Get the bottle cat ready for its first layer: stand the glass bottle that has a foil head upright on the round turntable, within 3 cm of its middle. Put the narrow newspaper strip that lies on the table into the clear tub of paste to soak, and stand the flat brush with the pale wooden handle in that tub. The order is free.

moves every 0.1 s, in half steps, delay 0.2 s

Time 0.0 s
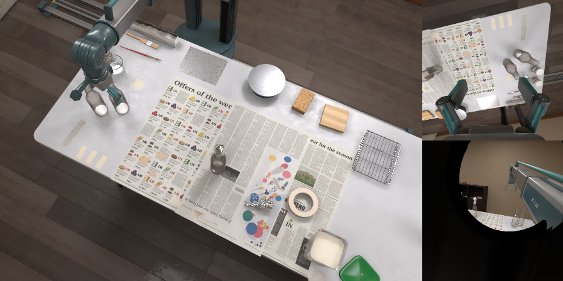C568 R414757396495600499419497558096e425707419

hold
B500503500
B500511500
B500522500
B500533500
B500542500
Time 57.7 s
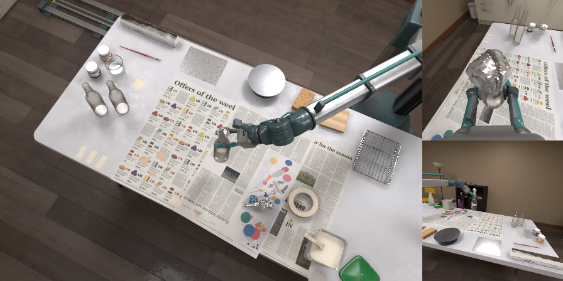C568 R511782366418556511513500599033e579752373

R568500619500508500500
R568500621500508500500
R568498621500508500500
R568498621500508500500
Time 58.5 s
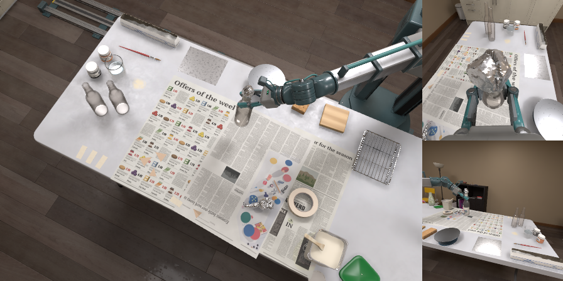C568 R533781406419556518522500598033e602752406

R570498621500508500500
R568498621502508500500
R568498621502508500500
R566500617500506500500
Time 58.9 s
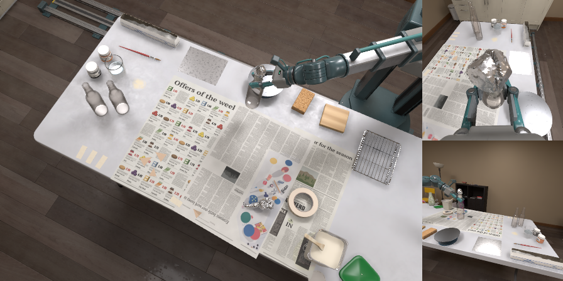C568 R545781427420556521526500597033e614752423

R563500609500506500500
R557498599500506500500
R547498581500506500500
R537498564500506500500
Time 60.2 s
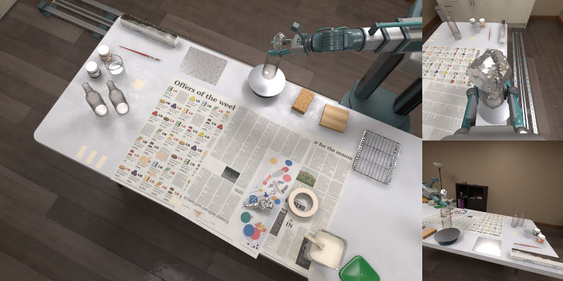C568 R563782460421555527533500595033e633754448

R502550500
R502536500
R502520500
hold
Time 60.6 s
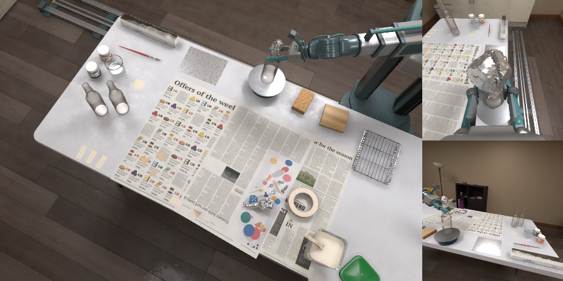C568 R563793460421555527533500595033e633762449

hold
R500502500
hold
hold
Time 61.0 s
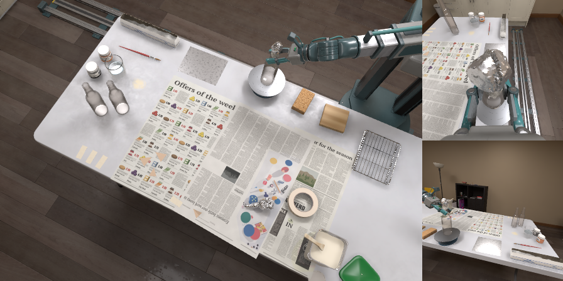C568 R564795460421555527533500595033e633764449

R500502500500500500540
R500502500500500500540
R500502500500500500540
R500502500500500500540
hold
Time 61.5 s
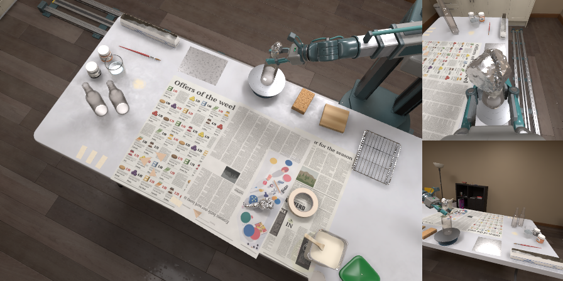C568 R564795459421555527533500595038e633764448

R500500500
hold
hold
R510492496
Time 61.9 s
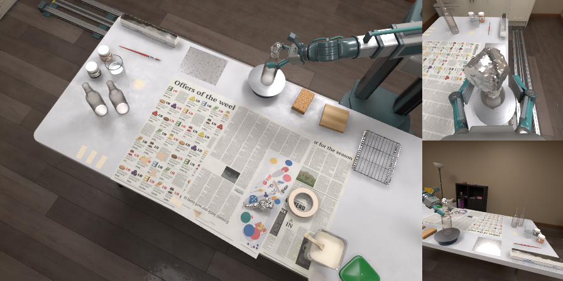C568 R564796459421555527533500595074e633765448

R530482490
R554468483
R574458475
R586446469
R592434467
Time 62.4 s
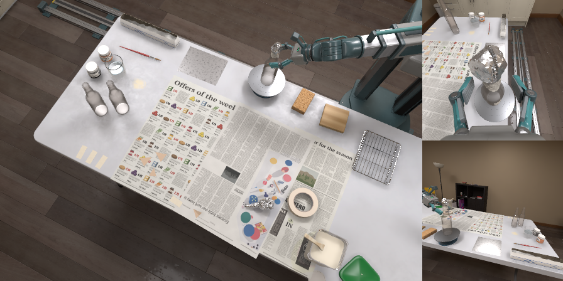C568 R568793458421555527533500595074e637763448

R586428471
R572424475
R554430481
R538440487
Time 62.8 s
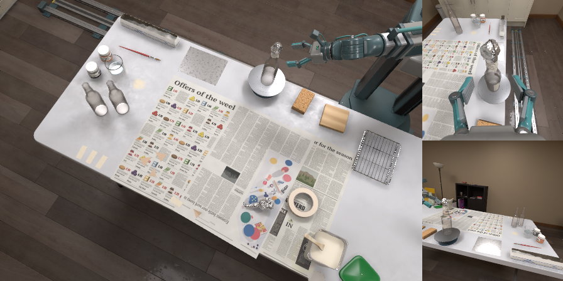C568 R583782453421555527532500595074e652754444

R526458492
hold
hold
hold
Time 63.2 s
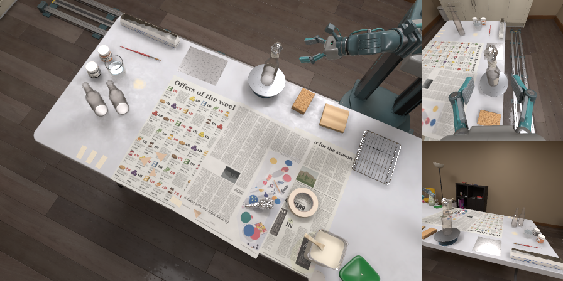C568 R591772450421555527533500595074e659746442

hold
hold
hold
hold
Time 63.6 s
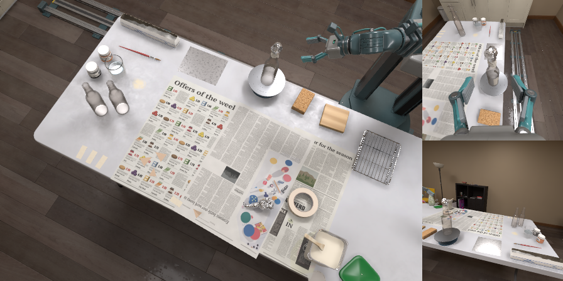C568 R592771450421555527533500595074e660745442

hold
hold
hold
hold
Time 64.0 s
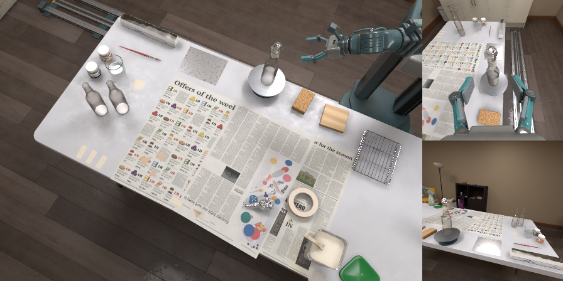C568 R592771450421555527533500595074e660745442

done
